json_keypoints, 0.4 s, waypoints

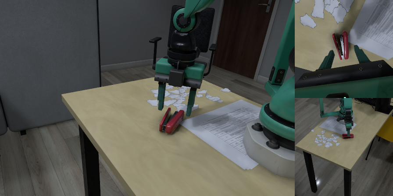R 258 -54 802, 1 0 -100, -99 14 -1, 63. Camera 248 460 1068, 15 -89 -43, -98 -19 6
{"arm": {"points": [257.2, -53.9, 922.1, 299.4, -59.8, 802.5, 217.2, -48.5, 801.7]}}

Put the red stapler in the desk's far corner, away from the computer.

{"arm": {"points": [260.8, -51.6, 886.3, 302.1, -57.2, 767.5, 226.7, -47.8, 765.2]}}
